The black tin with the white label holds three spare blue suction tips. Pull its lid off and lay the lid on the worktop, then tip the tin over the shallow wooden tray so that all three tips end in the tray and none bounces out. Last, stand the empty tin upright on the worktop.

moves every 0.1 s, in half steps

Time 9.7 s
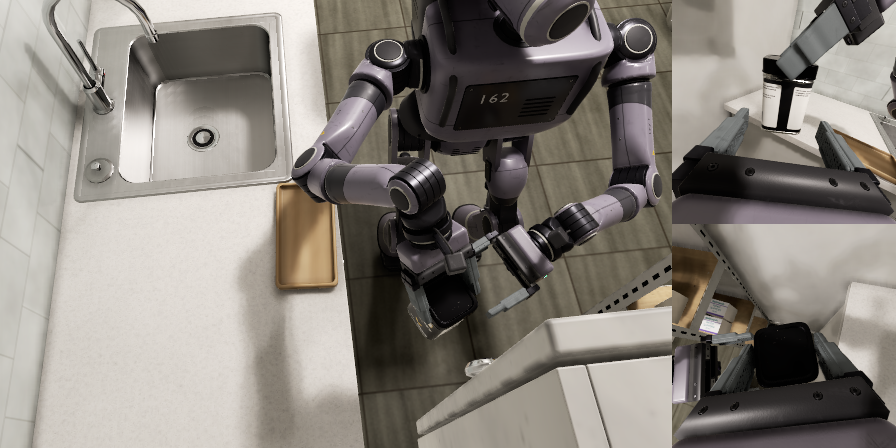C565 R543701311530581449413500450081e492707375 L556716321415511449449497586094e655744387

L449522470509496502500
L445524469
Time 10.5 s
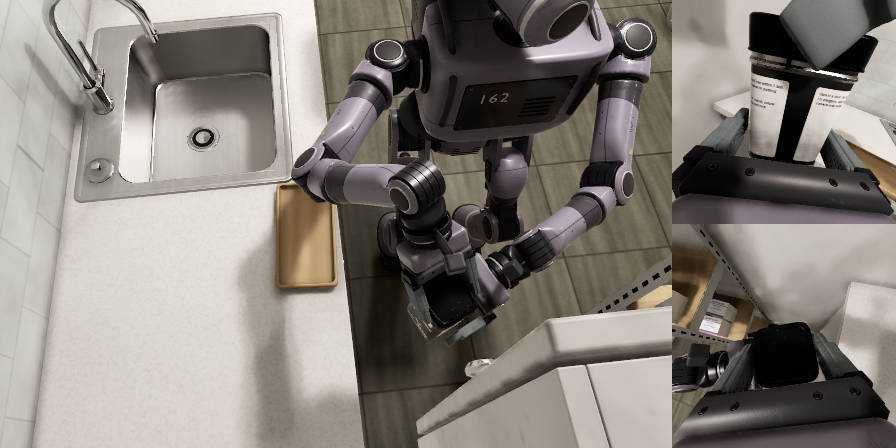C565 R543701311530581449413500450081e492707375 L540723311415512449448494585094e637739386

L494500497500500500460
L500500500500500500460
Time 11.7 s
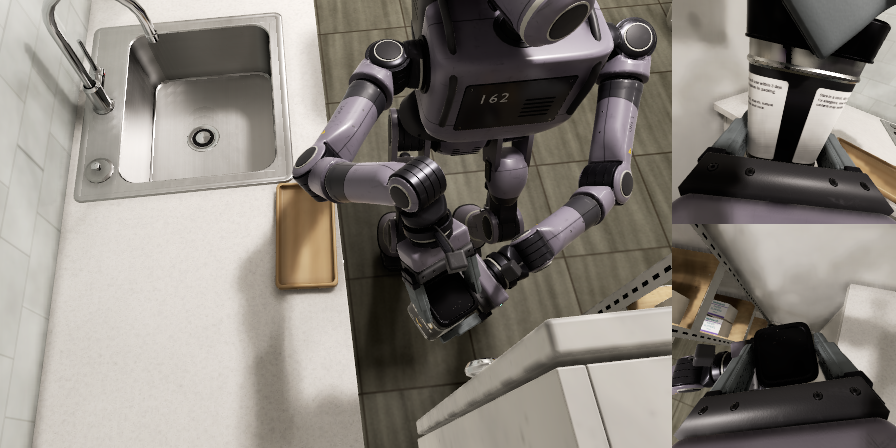C565 R543698311530581449413500450081e492706375 L539723311415512448447494585078e636738386

R500468500 L500502500
R501464499
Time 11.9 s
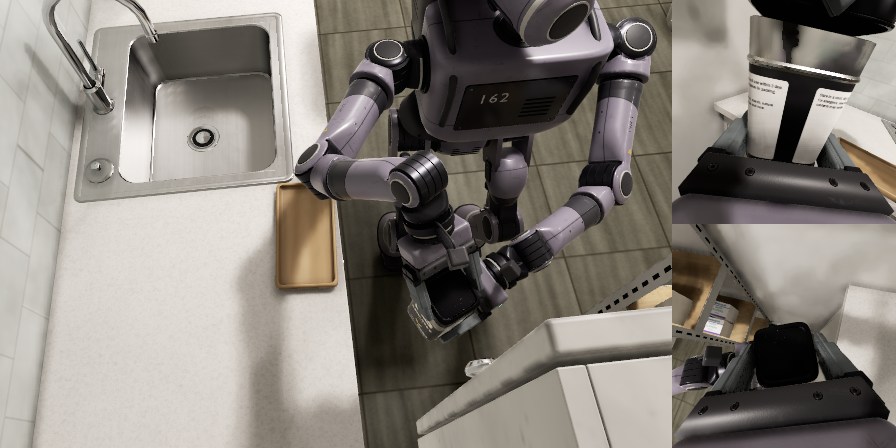C565 R543696311530581449413501450081e494704375 L539723311415512448447494585078e636738386

R501458499e506460505
R501460499
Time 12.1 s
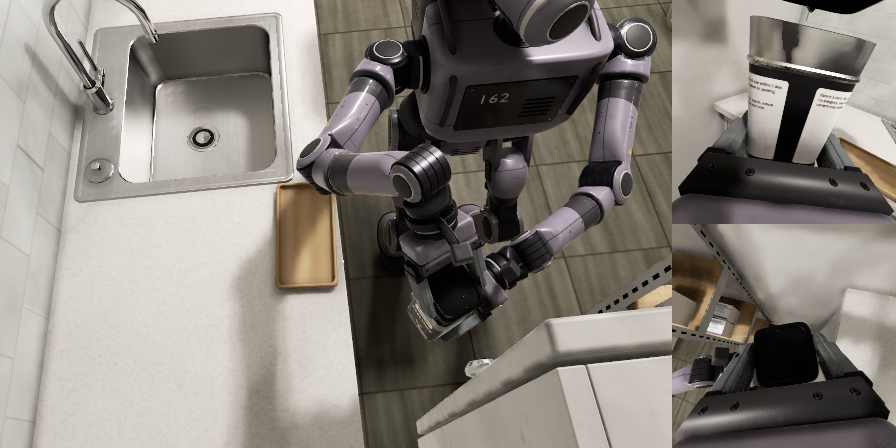C565 R543690310530581449413500450081e495699375 L539724311415512448447494585078e636738386

R500468500
R501482499
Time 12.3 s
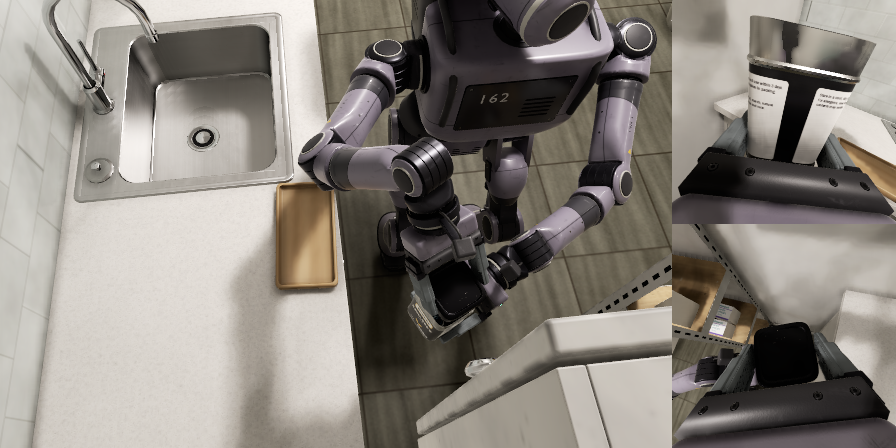C565 R543688310530581449414501450081e496696375 L539723311415512448447494585078e636738386

R500494500
hold
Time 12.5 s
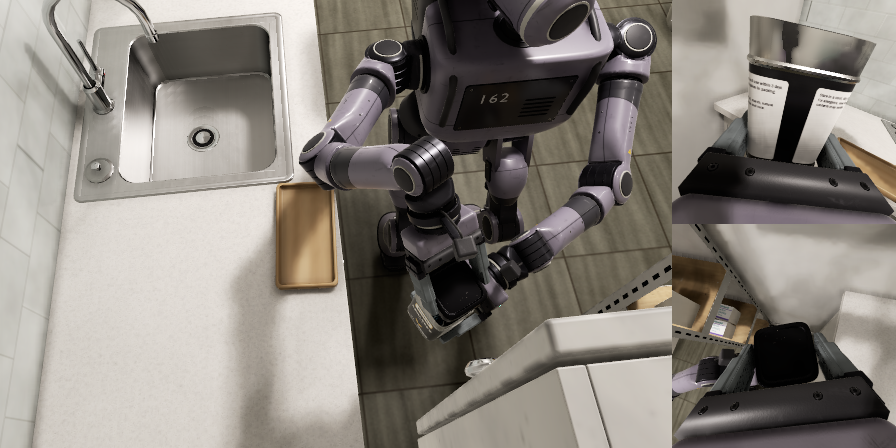C565 R543687310530581449413501450081e496696375 L539723311415512448447494585078e636738386

hold
R487500499500504500500
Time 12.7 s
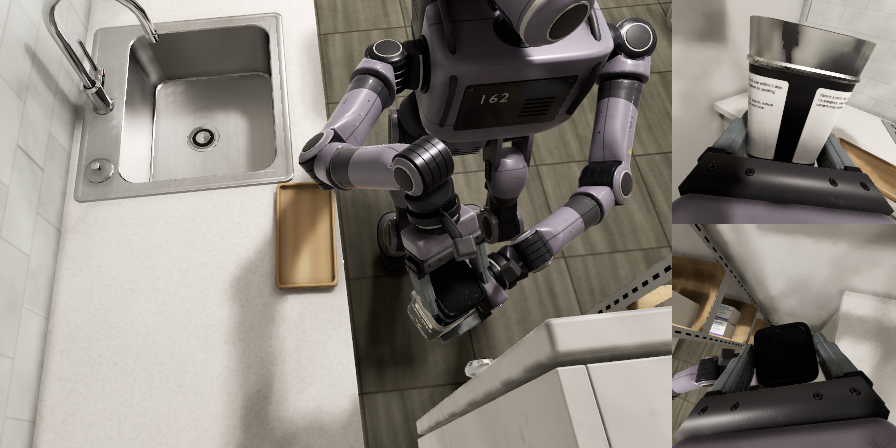C565 R543687310530581449413501450081e496696375 L539723311415512448447494585078e636738386

R471500496500506500500
R444500493499510499500
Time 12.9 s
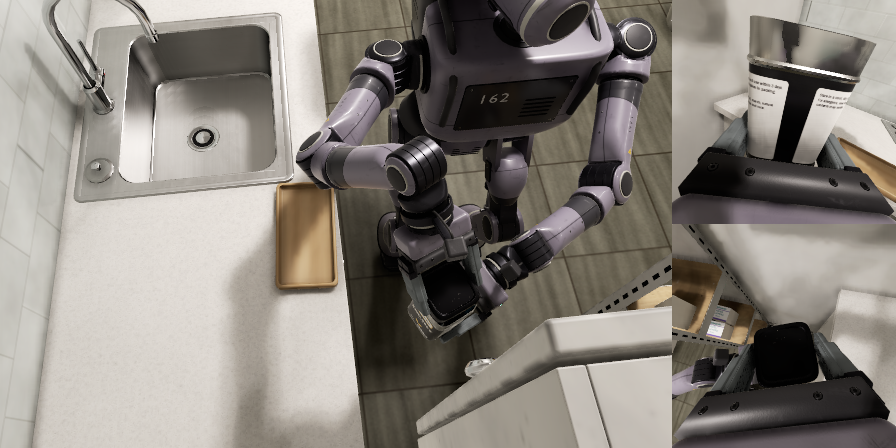C565 R539687310528581448412500452081e495696376 L539723311415512448447494585078e636738386

R420500490499514499500
R396504487499520499500
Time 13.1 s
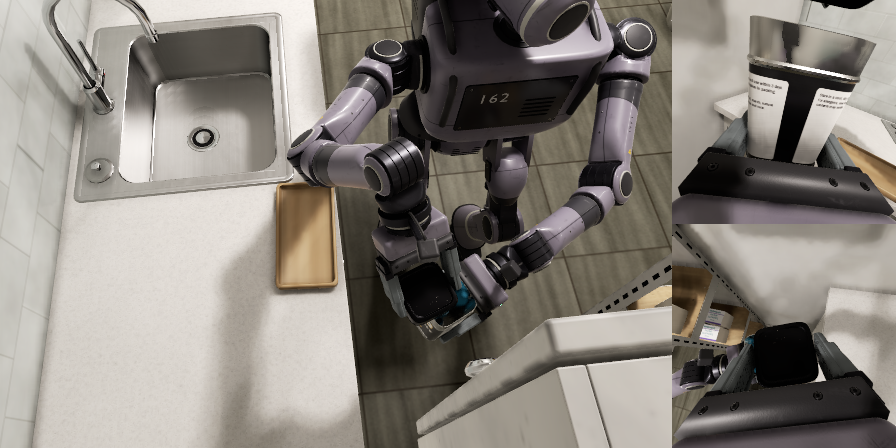C565 R529687309526580446409501458081e491697377 L539723311415512448447494585078e636738386

R385512485500524500500
R386534483497526500500
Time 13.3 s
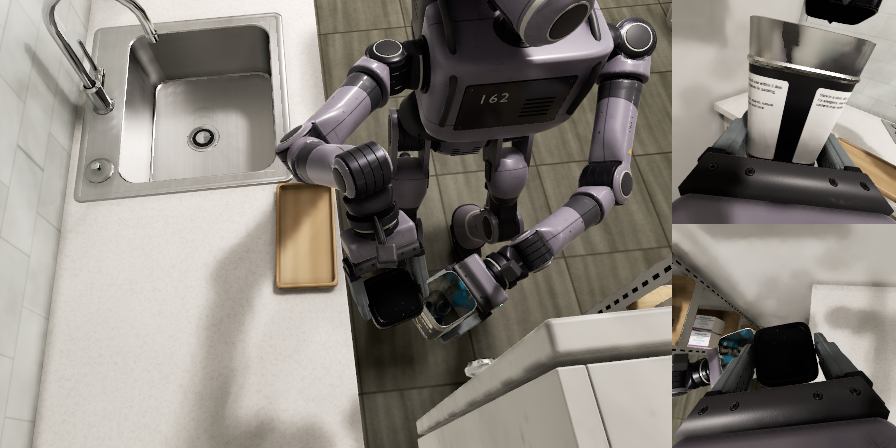C565 R517689307521580444406501466081e486698380 L539723311415512448447494585078e636738386

R396560484497528500500
R413586489497528500500
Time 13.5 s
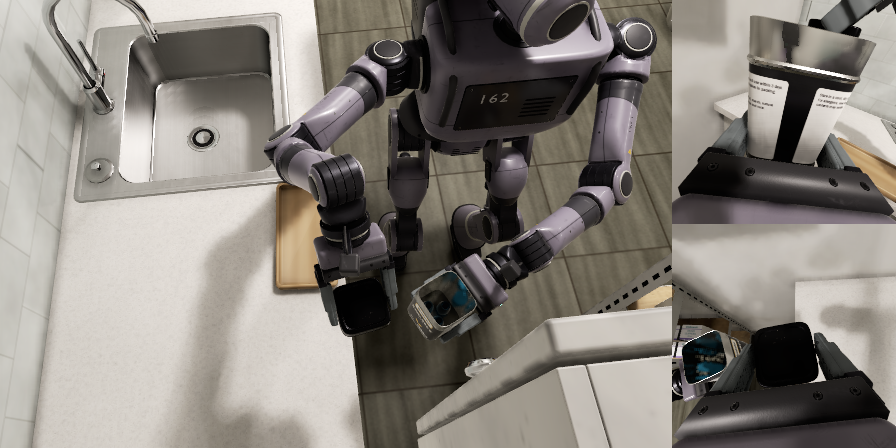C565 R506697306514579441403500476081e480702384 L539723311415512448447494585078e636738386

R432602492500526500500
R442610493500524500500
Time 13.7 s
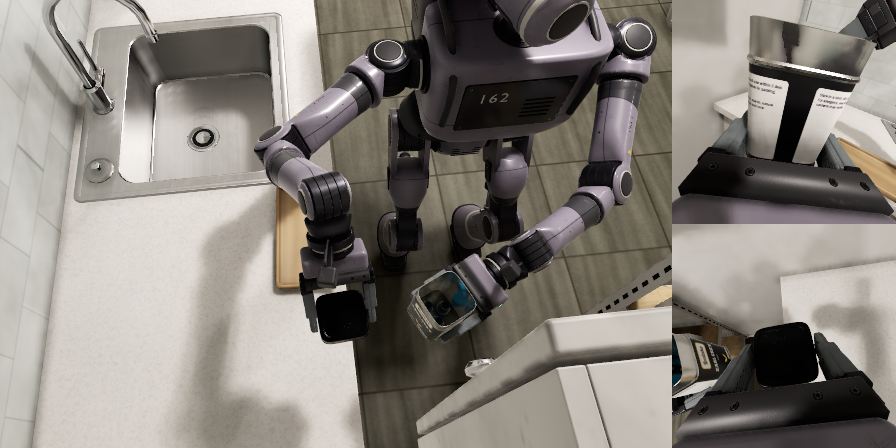C565 R501705305510579440401500483081e474708388 L539723311415512448447494585078e636738386

R443612492499524499500
R444612493499524499500
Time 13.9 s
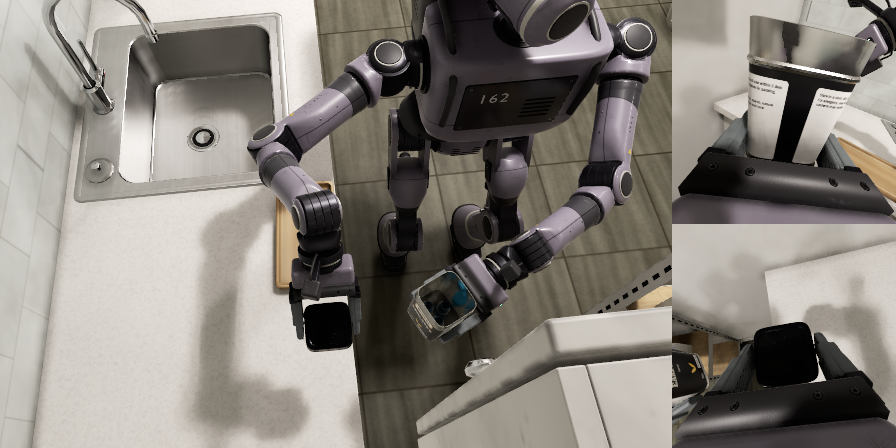C565 R493720304504579438400500494081e469714392 L539723311415512448447494585078e636738386

R446612494499524499500
R449610494497522500500
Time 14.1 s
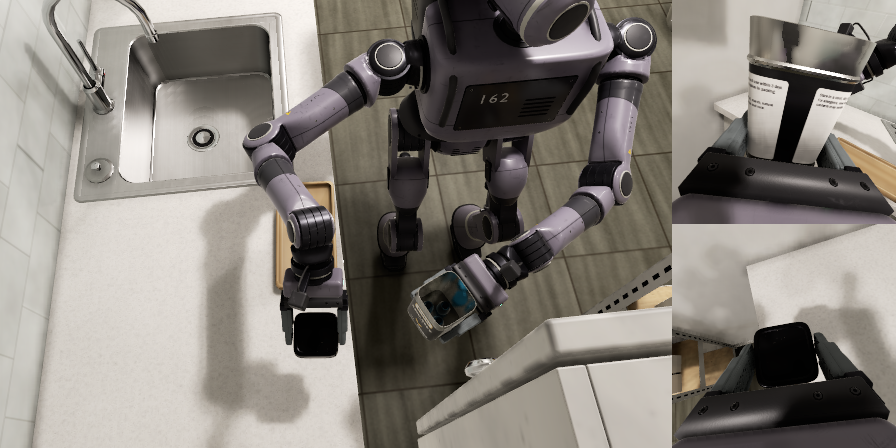C565 R487732304498578438400500503081e466719397 L539723311415512448447494585078e636738386

R449608494497520500500
R456602495500516500500
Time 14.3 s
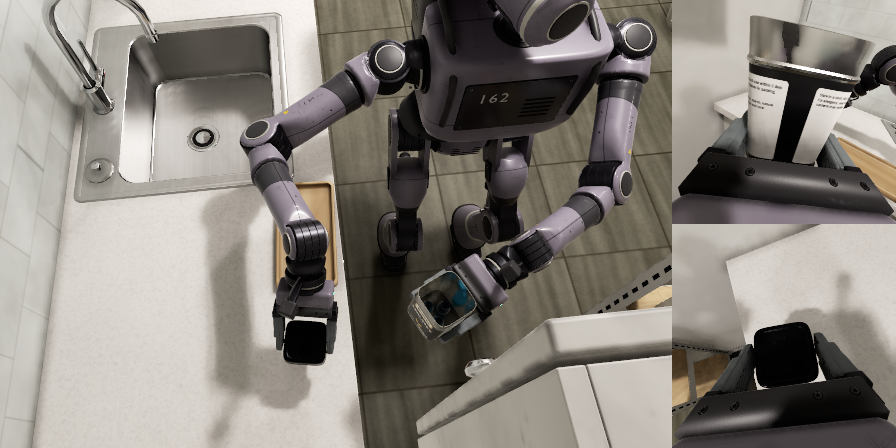C565 R482743303494578438400500510081e463722401 L539723311415512448447494585078e636738386

R464592498500510500500
R474576498
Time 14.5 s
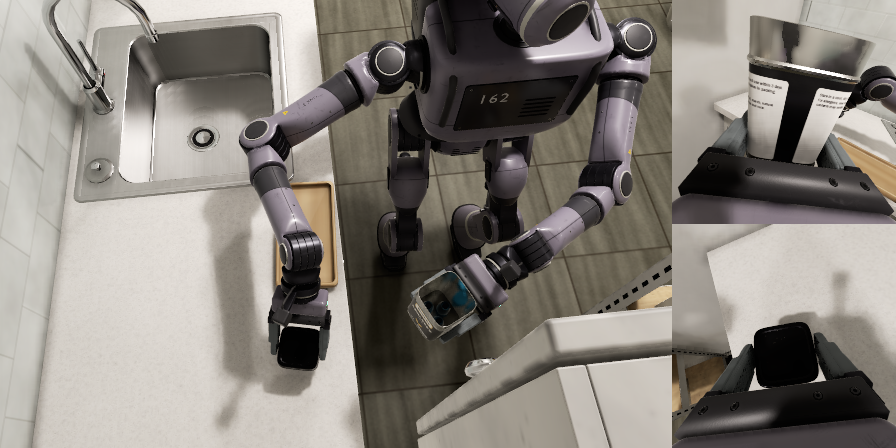C565 R479752303492578438401500513081e462724403 L539723311415512448447494585078e636738386

R482560500500502500500
R491542498
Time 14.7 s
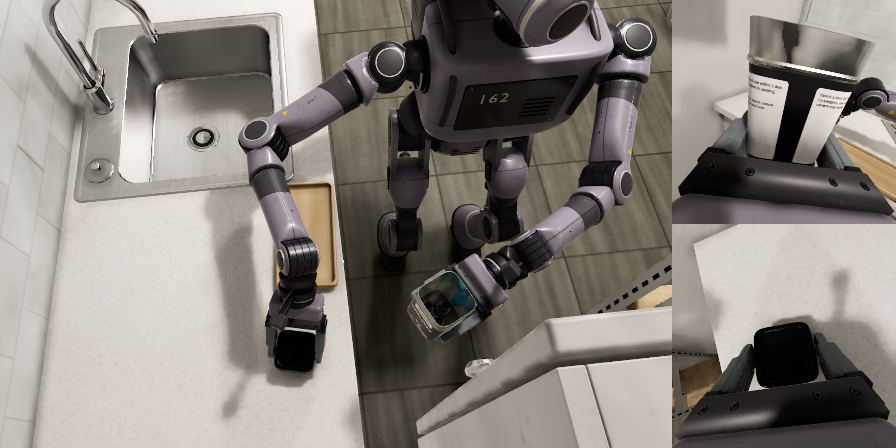C565 R477758303492578438401500513081e462726405 L539723311415512448447494585078e636738386

R496530499
R500522500
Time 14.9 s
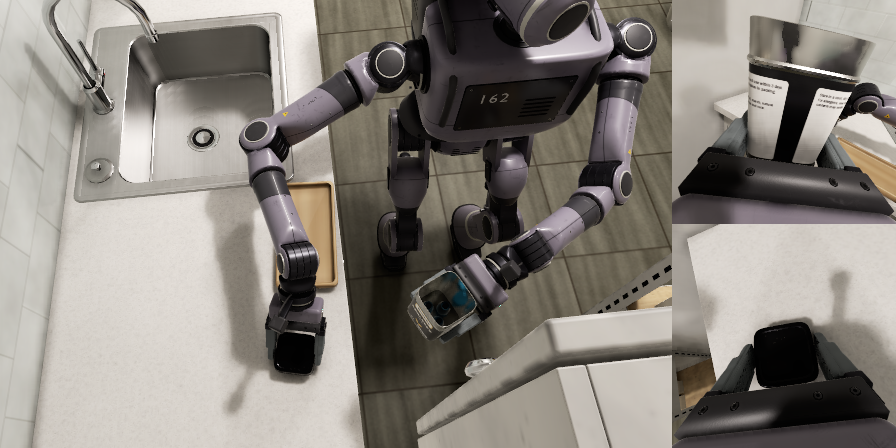C565 R477761303492578438401500513081e462727405 L539723311415512448447494585078e636738386

R500520500
hold
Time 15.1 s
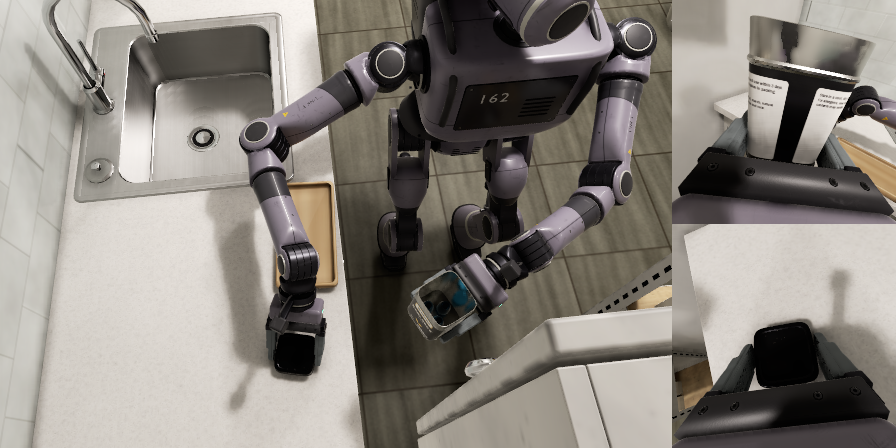C565 R477762303492578438401500513081e462727405 L539723311415512448447494585078e636738386

hold
hold
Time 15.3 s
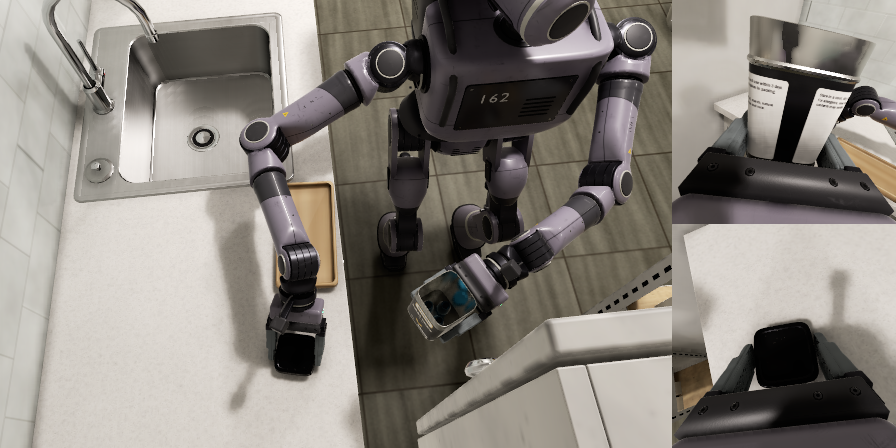C565 R477762303491578438401499513081e462727405 L539723311415512448447494585078e636738386

R500500500500500500500
hold
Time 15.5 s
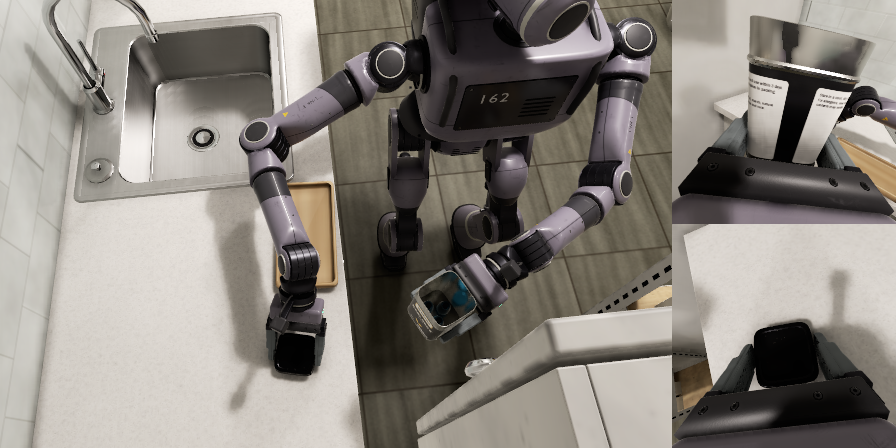C565 R477762303491578437401499513081e462727405 L539723311415512448447494585078e636738386

hold
hold
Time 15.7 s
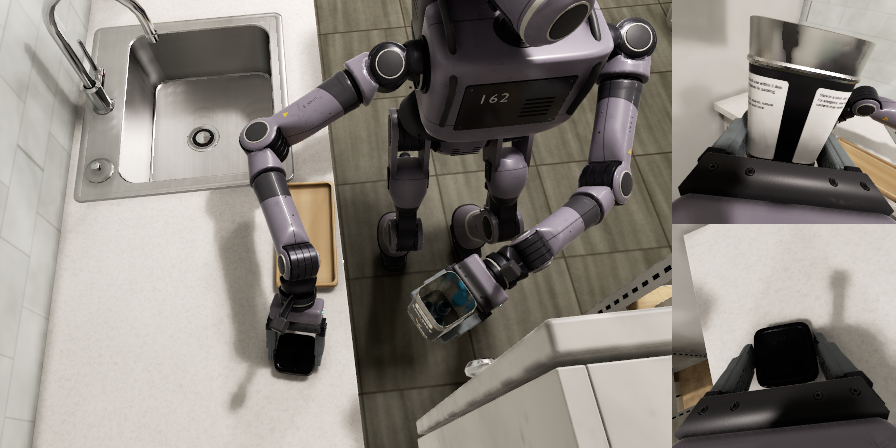C565 R477762303491578438401499513081e462727405 L539723311415512448447494585078e636738386

R500498500
hold
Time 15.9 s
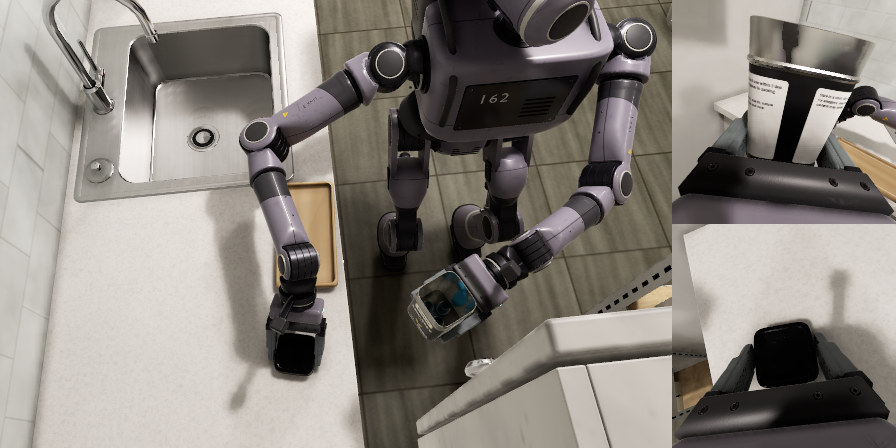C565 R477762303491578438401499513081e462727405 L539723311415512448447494585078e636738386

hold
hold
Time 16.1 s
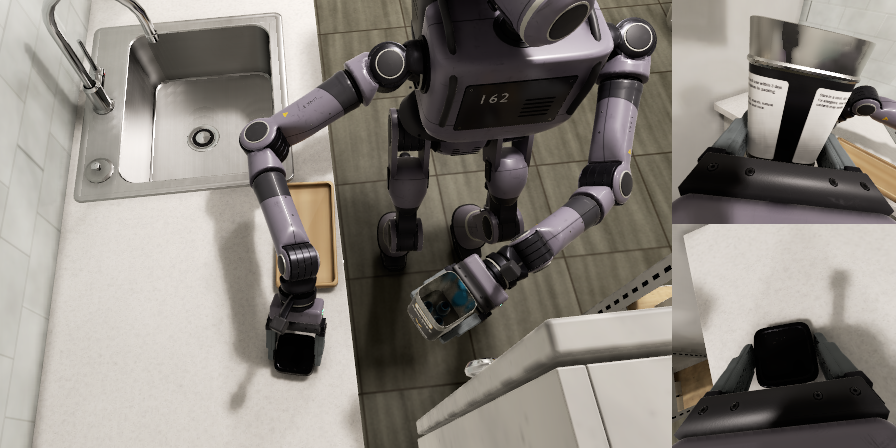C565 R477762303491578438401499513081e462727405 L539723311415512448447494585078e636738386

hold
hold
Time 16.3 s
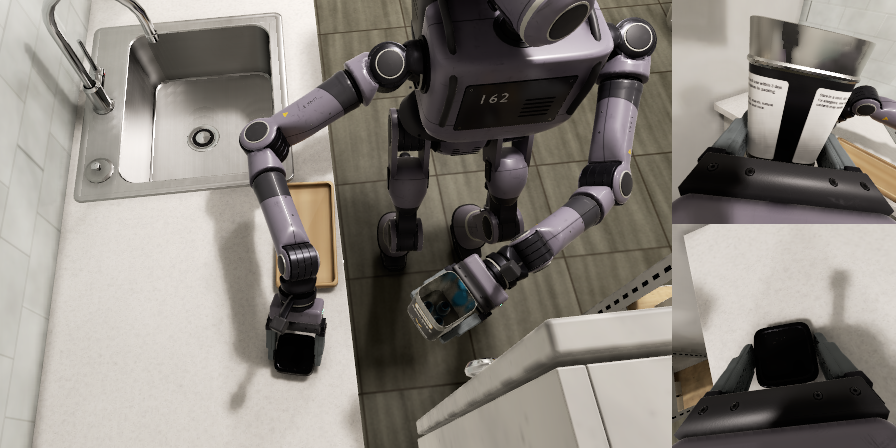C565 R477762303491578438401499513081e462727405 L539723311415512448447494585078e636738386

hold
hold
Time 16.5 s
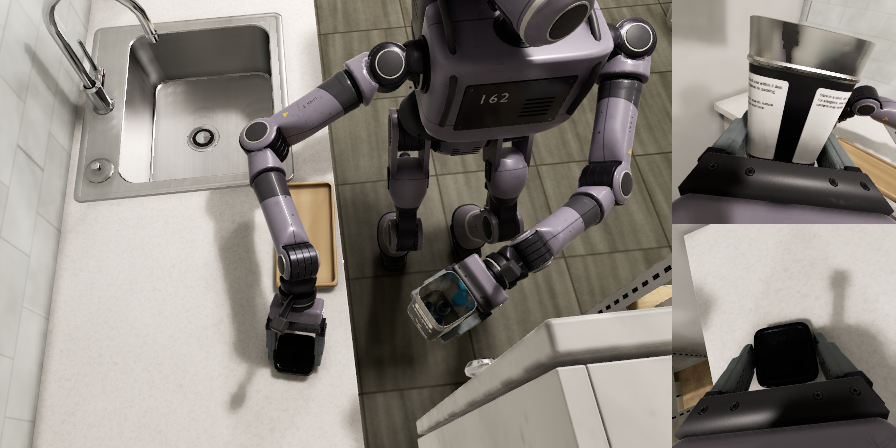C565 R477762303491578438401499513081e462727405 L539723311415512448447494585078e636738386

R500500500500500500513
R500504500
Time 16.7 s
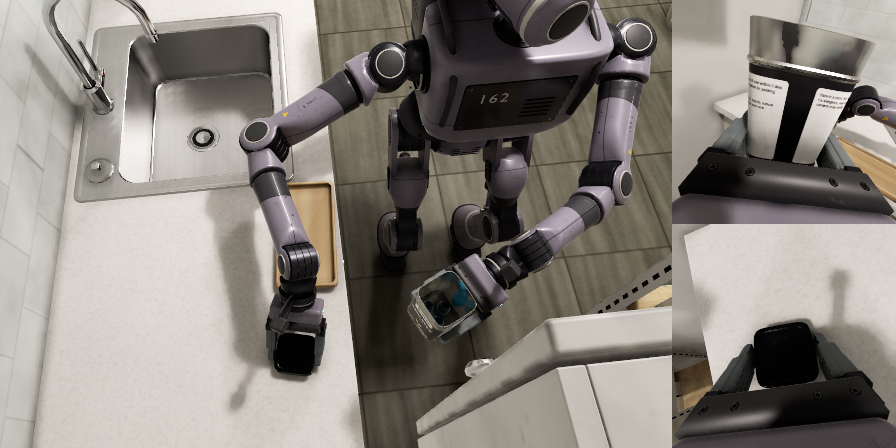C565 R477762303491578438401499513081e462727405 L539723311415512448447494585078e636738386

R500506500
R501506501
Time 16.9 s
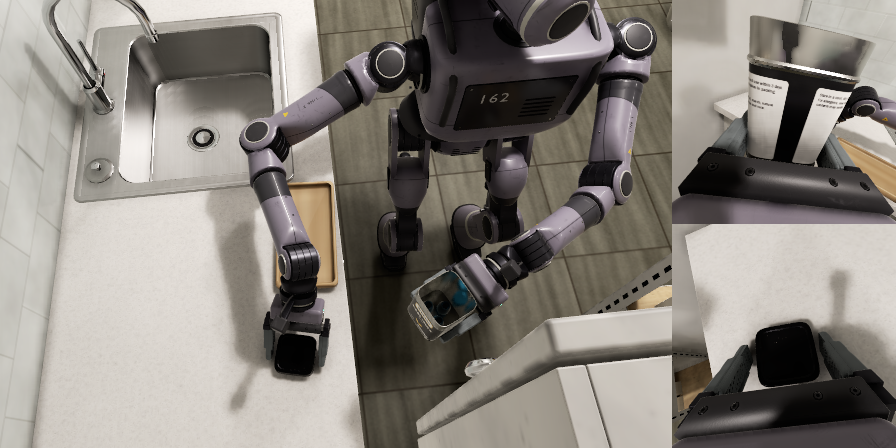C565 R477762303491577437401500513093e462727405 L539723311415512448447494585078e636738386

R499506501501500499500
hold
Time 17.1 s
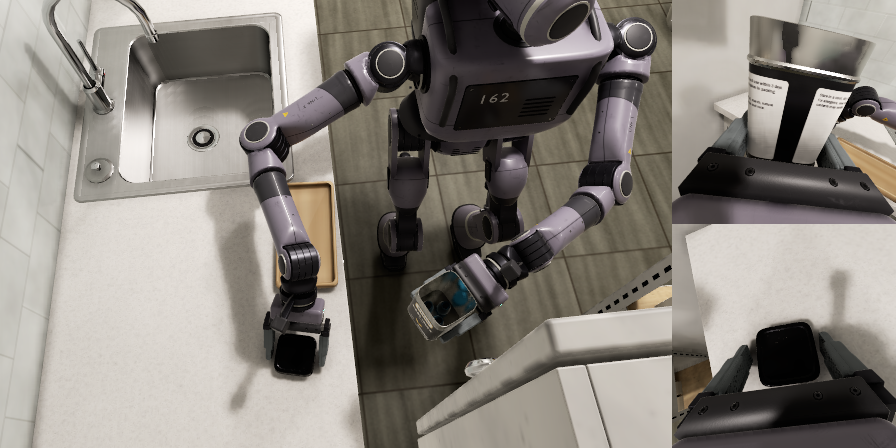C565 R477762303492577437401500513093e462727405 L539723311415512448447494585078e636738386

hold
hold
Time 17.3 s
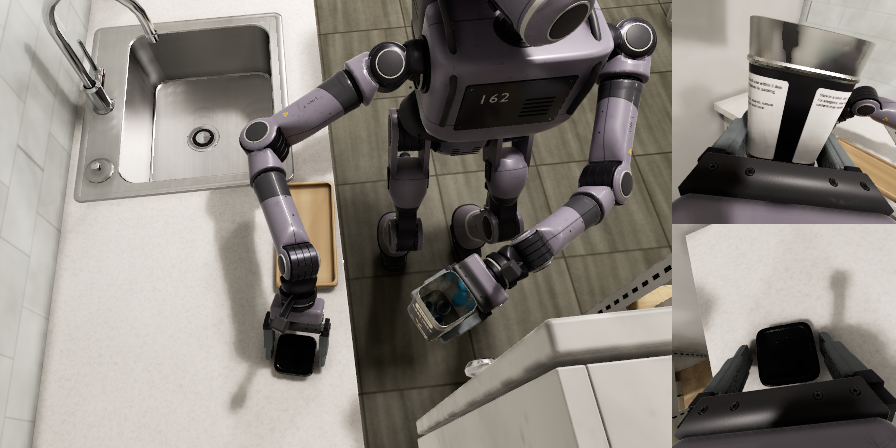C565 R477762303492577437401500513093e462727405 L539723311415512448447494585078e636738386

R497504500
hold
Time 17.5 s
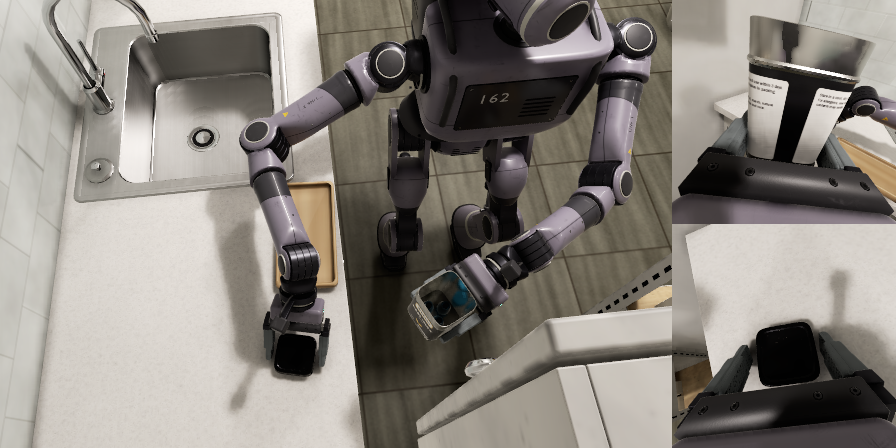C565 R477762303492578437401500513093e462727405 L539723311415512448447494585078e636738386

R499502501
R499492501
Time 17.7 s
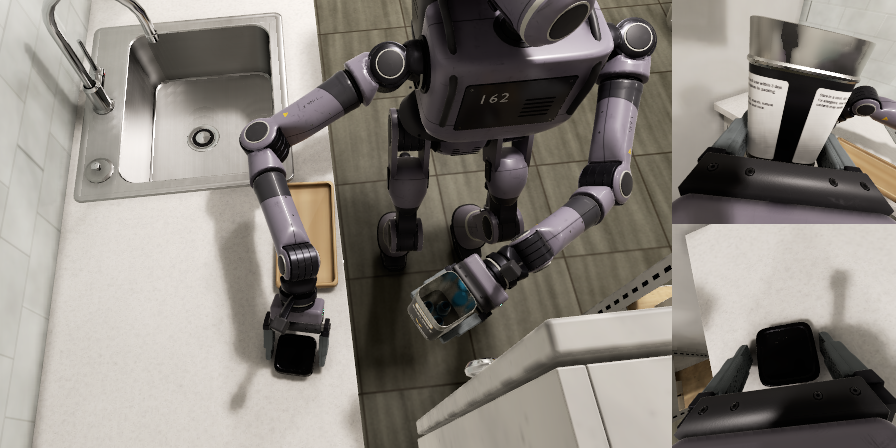C565 R477762303492578438401500513094e462727405 L539723311415512448447494585078e636738386

R499480504
R500452506
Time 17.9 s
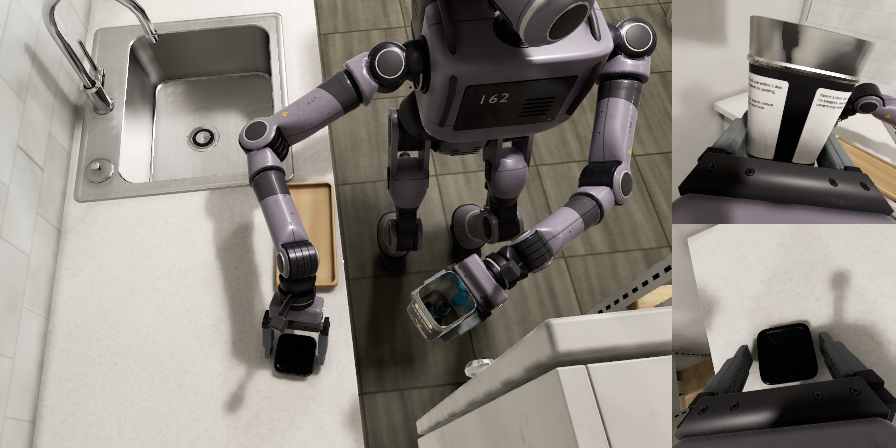C565 R477759303492578438401500513094e462727405 L539723311415512448447494585078e636738386

R503428511
R516408518493494499500
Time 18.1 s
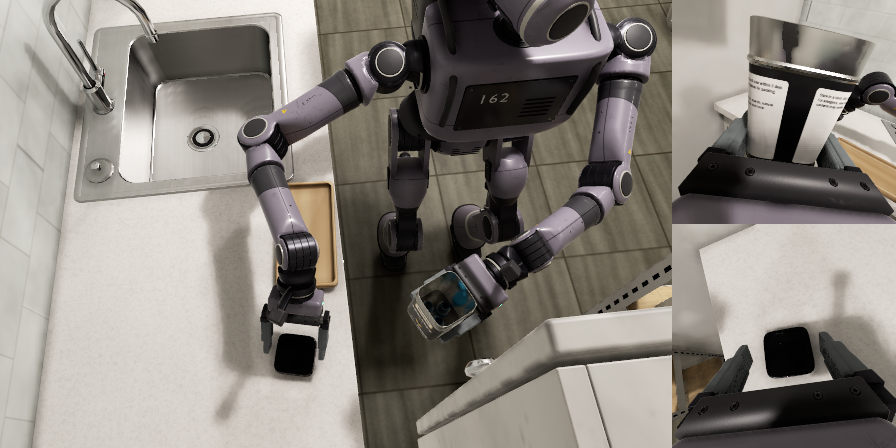C565 R478751304492577437401500513094e461725405 L539723311415512448447494585078e636738386

R535400524487488496500
R560406532480478495500
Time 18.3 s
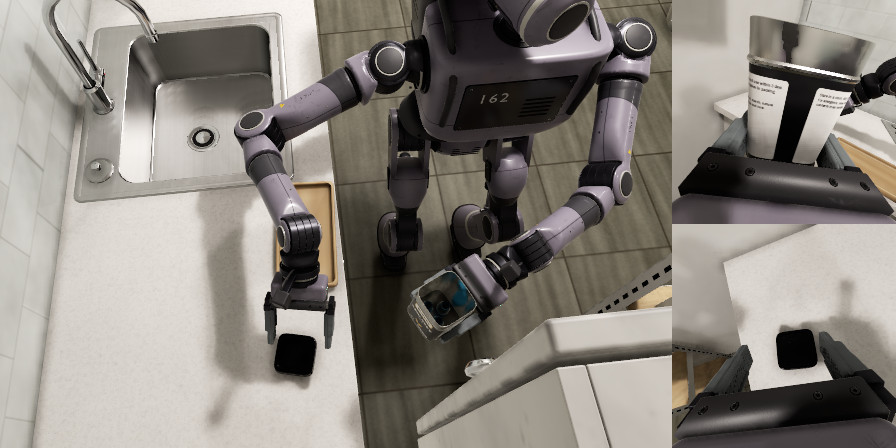C565 R481743306495575434400502509094e460723407 L539723311415512448447494585078e636738386

R581416538473472494500
R591426542467468492500
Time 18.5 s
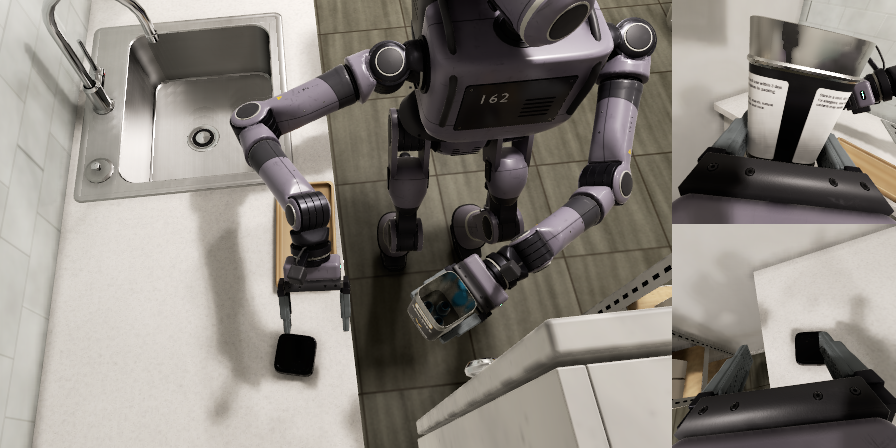C565 R492731311506566425400504495094e458721411 L539723311415512448447494585078e636738386

R593426543466466490500
R594426545466466490500
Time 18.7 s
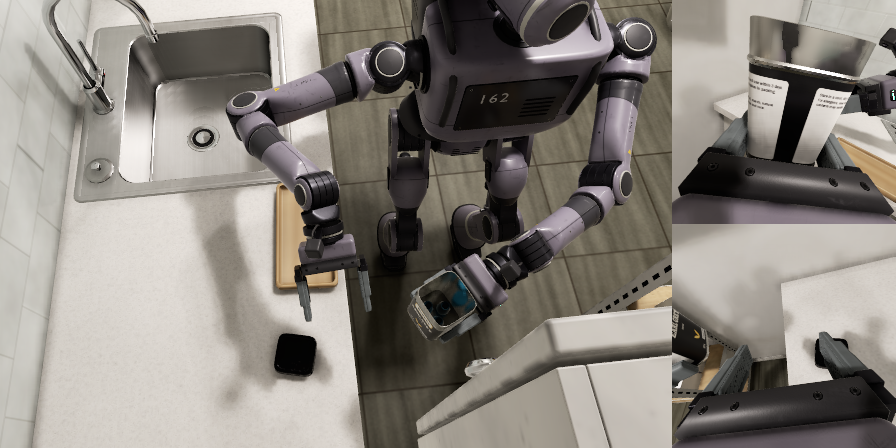C565 R499725315515558420401505486094e455719416 L539723311415512448447494585078e636738386

R596424546467466492500
R596426546467466492500
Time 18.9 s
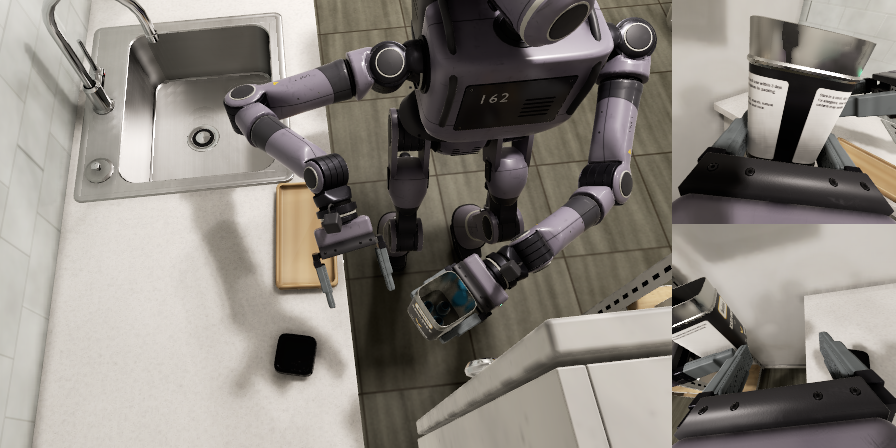C565 R509717319526547416404505473094e454717419 L539723311415512448447494585078e636738386

R593426546467466492500
R583434543470470492500
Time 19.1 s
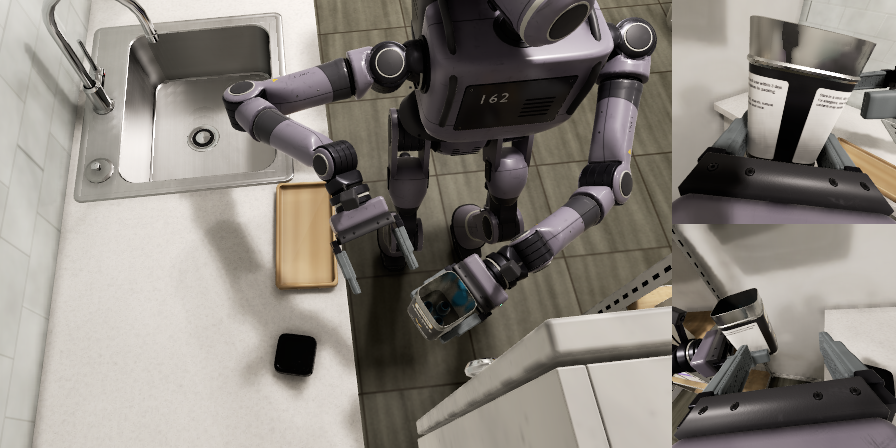C565 R519710324538536415408504461094e454716421 L539723311415512448447494585078e636738386

R568444535476476494500
R549460526483482495500
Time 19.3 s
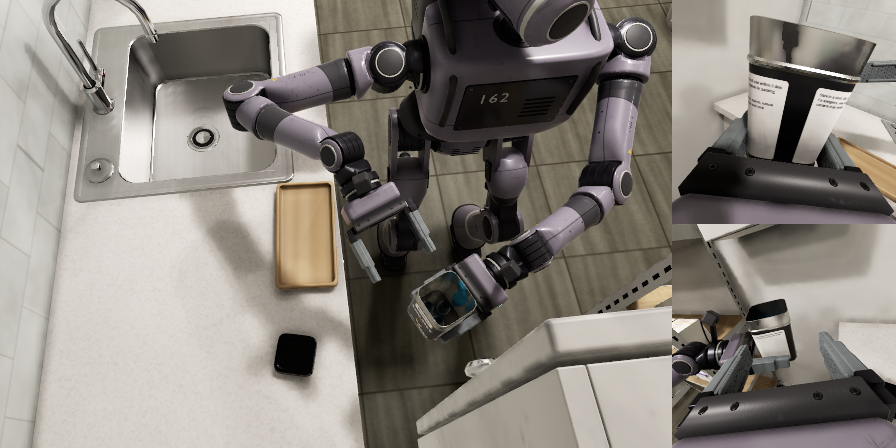C565 R528702329548526416413501451094e454716420 L539723311415512448447494585078e636738386

R531474517489488498500
R515488508
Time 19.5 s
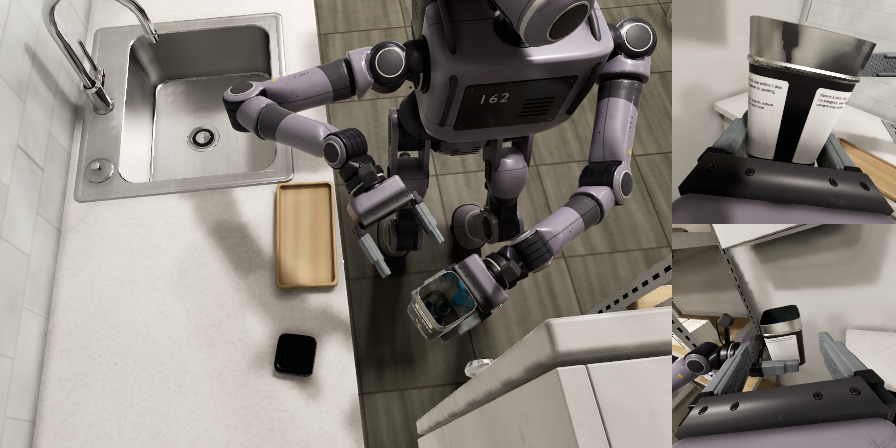C565 R531700330551523417415500448094e454716420 L539723311415512448447494585078e636738386

R506496503499498499500
hold
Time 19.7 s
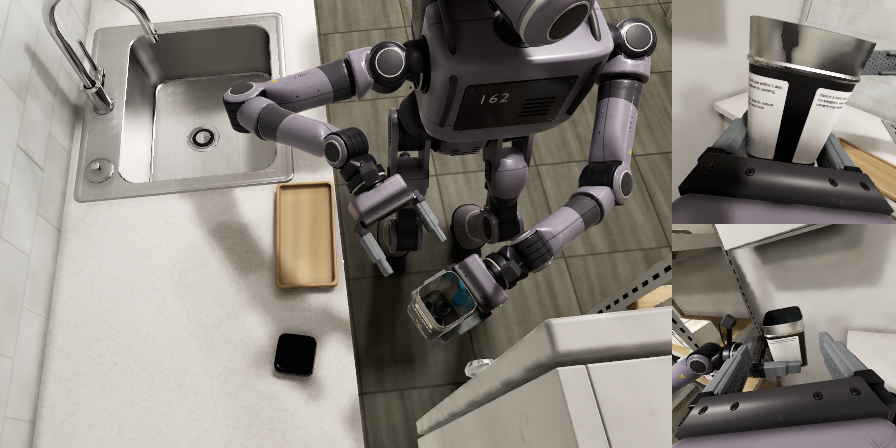C565 R531700330551522417415500447094e454716420 L539723311415512448447494585078e636738386

hold
R505506491
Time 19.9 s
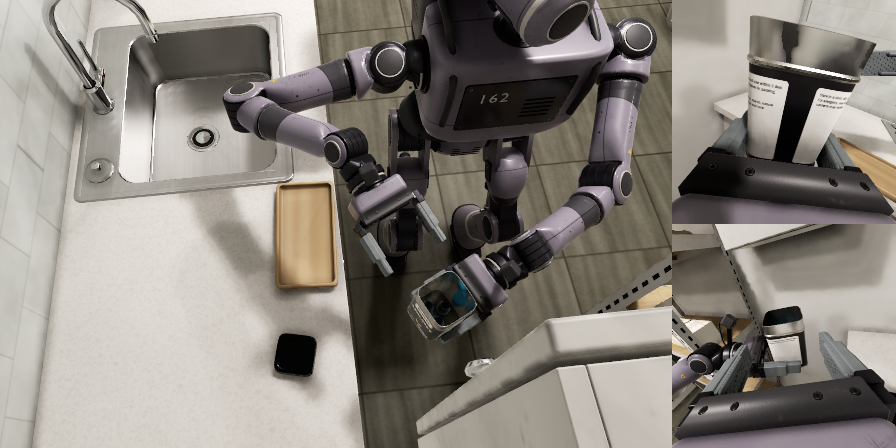C565 R531700331551522417415500447094e454716420 L539723311415512448447494585078e636738386

R514512478500502500500e509512473
R528524460499502501500e522524449
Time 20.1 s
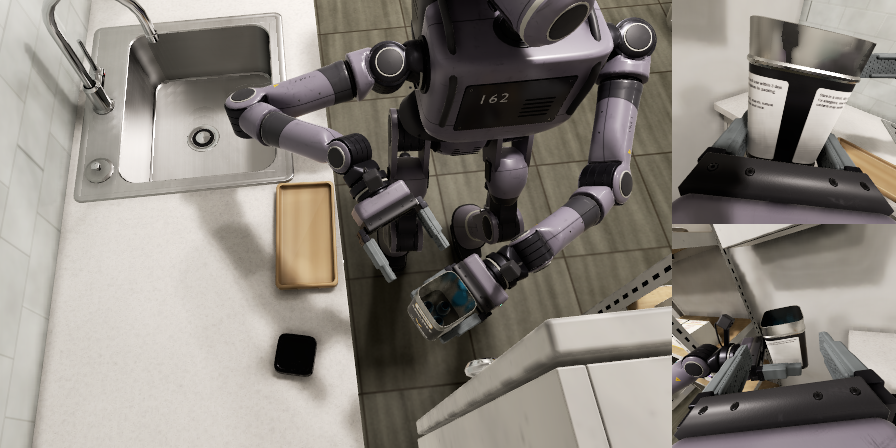C565 R533702327551522417415500448094e455717417 L539723311415512448447494585078e636738386

R537528447499502501500e533530433
R540534441
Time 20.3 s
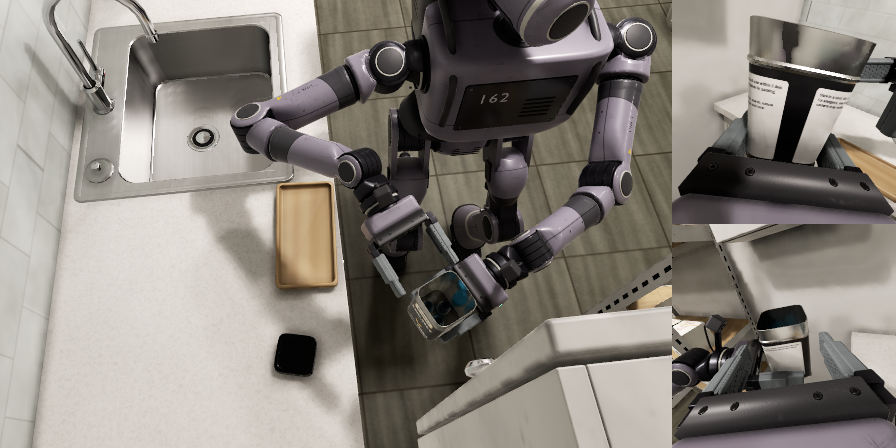C565 R537705321550522417414500448094e458721410 L539723311415512448447494585078e636738386

R537532444499502501500
R530524452
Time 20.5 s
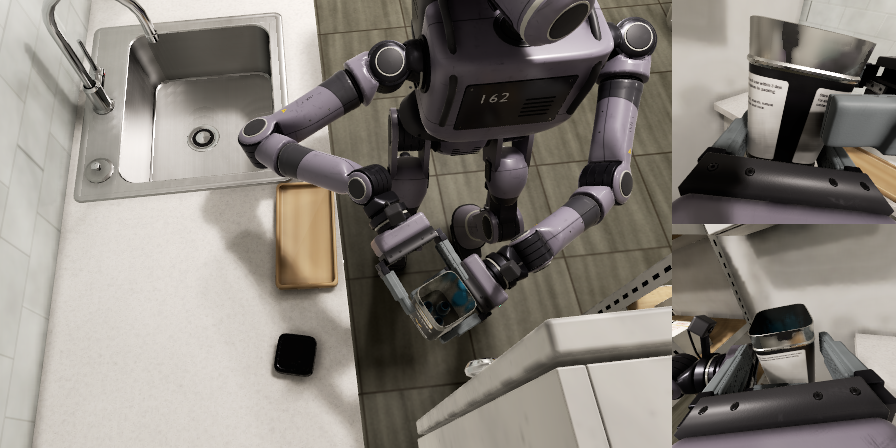C565 R541709315550522416414499449094e462724404 L539723311415512448447494585078e636738386

R525514461
R520508469500500500500
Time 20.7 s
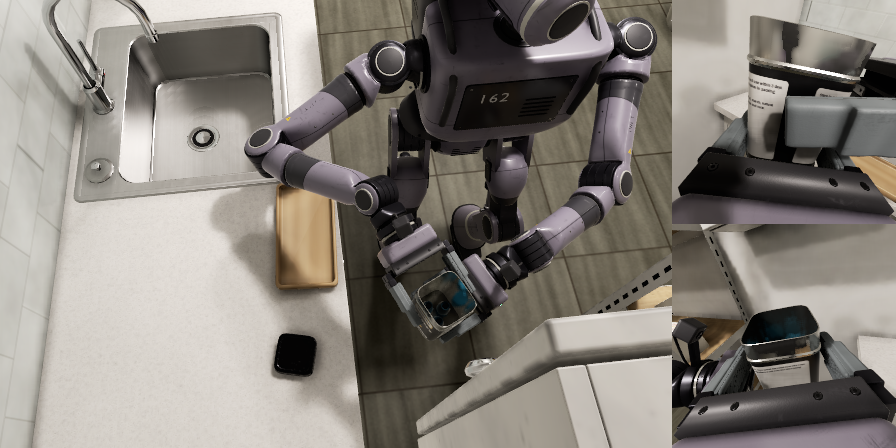C565 R543710311550522416414499449094e465727400 L539723311415512448447494585078e636738386

R516506477500500500460
R509502487500500500460
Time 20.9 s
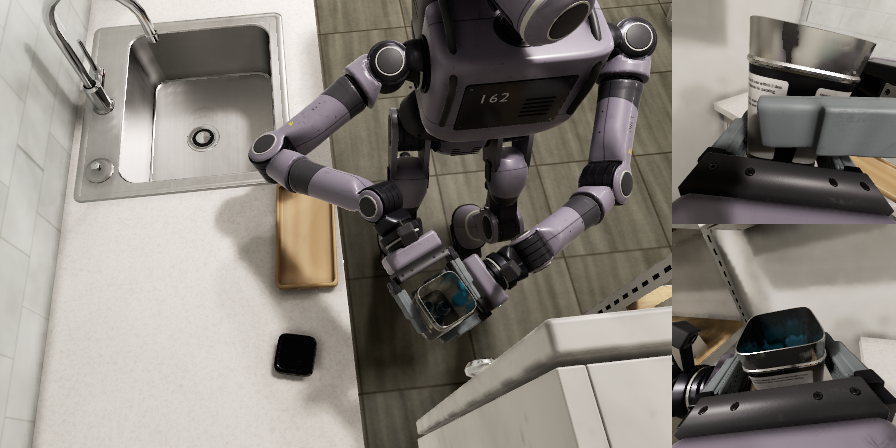C565 R545711309550522416414499449094e467728397 L539723311415512448447494585078e636738386

R503500494500500500460
R500500500500500500460
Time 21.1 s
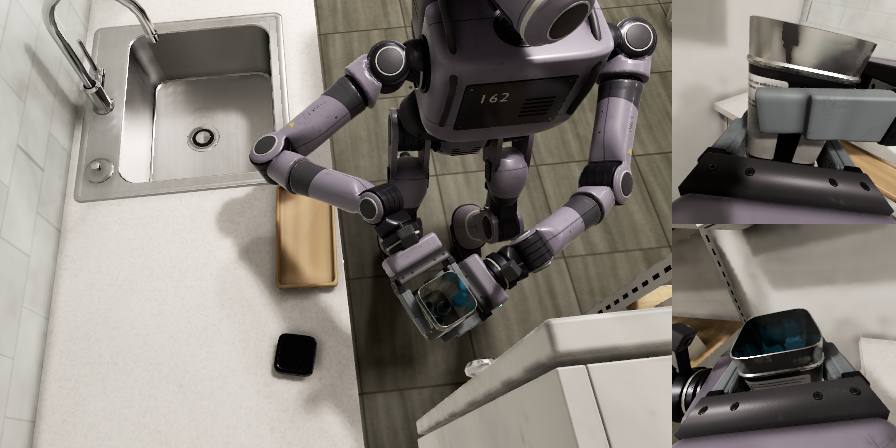C565 R545711308549522416414499449077e468728397 L539723311416512448447494585078e636738386

R503500503500500500490
R503500503500500500490
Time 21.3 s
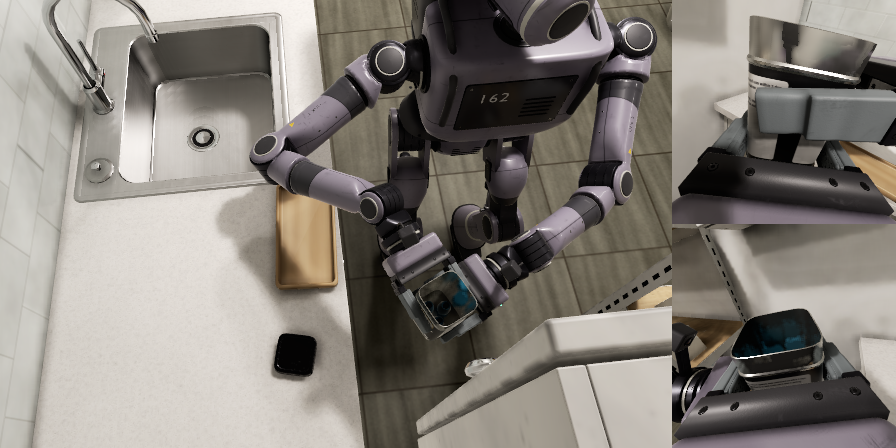C565 R545711308549523416414499449078e468728396 L539723311415512448447494585078e636738386

R503500503500500500490
hold
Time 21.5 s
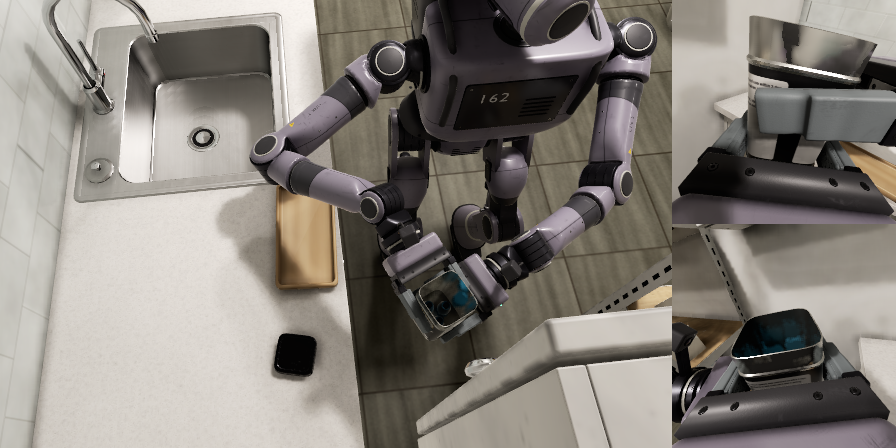C565 R545711308549523416414499449078e468728396 L539723311415512448447494585078e636738386

hold
hold
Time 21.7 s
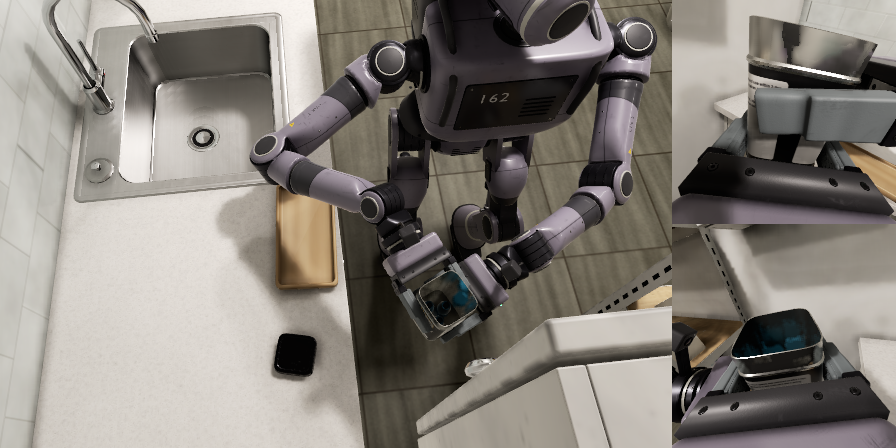C565 R545711308549523416414499449078e468728396 L539723311415512448447494585078e636738386

R501500501501498499500
hold
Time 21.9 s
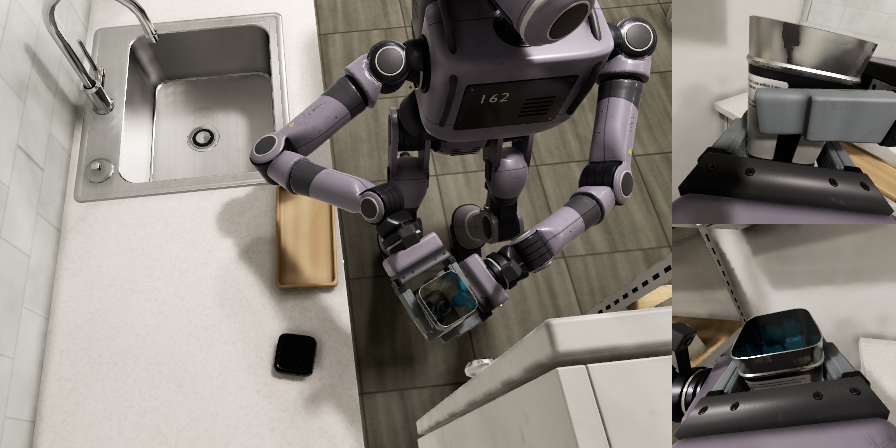C565 R545711308549523416414499449078e468728396 L539723311416512448447494585078e636738386

hold
L499498501499502501516
